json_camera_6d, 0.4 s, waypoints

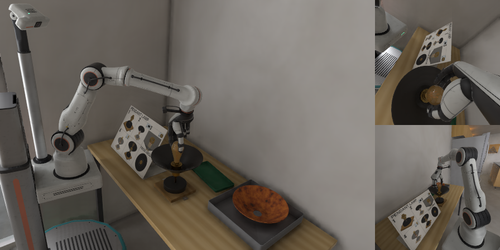R -50 103 1316, 2 98 21, -35 -19 91, 70, tips 21 21 177, 34 112 178, 8 112 178, -14 57 94, -30 55 85. Camera 905, 8 -91 -42
{"arm": {"position": [-0.050, 0.103, 1.316], "rotation": [-0.935, 0.094, -0.342, -0.354, -0.194, 0.915], "gripper": 0.070, "thumb": [0.021, 0.021, 0.177], "index": [0.034, 0.112, 0.178], "middle": [0.008, 0.112, 0.178], "ring": [-0.014, 0.057, 0.094], "little": [-0.030, 0.055, 0.085]}}

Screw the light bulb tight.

{"arm": {"position": [-0.050, 0.104, 1.316], "rotation": [-0.842, 0.162, -0.515, -0.538, -0.173, 0.825], "gripper": 0.070, "thumb": [0.021, 0.021, 0.177], "index": [0.034, 0.112, 0.178], "middle": [0.008, 0.112, 0.178], "ring": [-0.014, 0.057, 0.094], "little": [-0.030, 0.055, 0.085]}}
